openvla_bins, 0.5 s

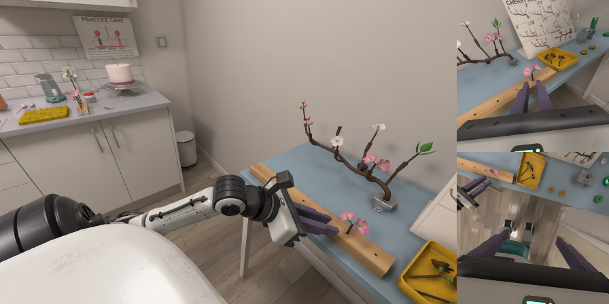R 278 116 2, 0 84 54, 65 41 -64, 128. L 233 172 425, 89 35 30, 7 55 -83, 20. Base. Camera 445, 0 -84 -54

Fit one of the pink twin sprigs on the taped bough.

128 128 128 128 128 128 255 158 138 137 132 148 99 41 128 128 128
